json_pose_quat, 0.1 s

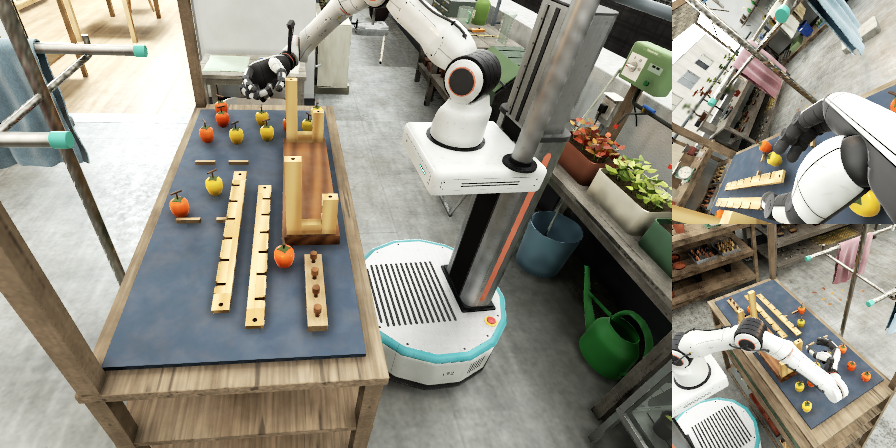R 604 -231 1002, -6 99 -15, 98 4 -18, 54, tips 21 28 176, 34 104 178, 9 104 177, -14 57 94, -30 55 85. Base. Camera 585 988 1484, -14 -75 -64, -99 14 6
{"arm": {"position": [0.604, -0.231, 1.002], "rotation": [0.514, -0.566, -0.503, -0.401], "gripper": 0.054, "thumb": [0.021, 0.028, 0.176], "index": [0.034, 0.104, 0.178], "middle": [0.009, 0.104, 0.177], "ring": [-0.014, 0.057, 0.094], "little": [-0.030, 0.055, 0.085]}, "base": [0.000, 0.000, 0.000]}

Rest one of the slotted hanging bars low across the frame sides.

{"arm": {"position": [0.631, -0.188, 1.013], "rotation": [0.474, -0.597, -0.541, -0.356], "little": [-0.030, 0.055, 0.084]}}
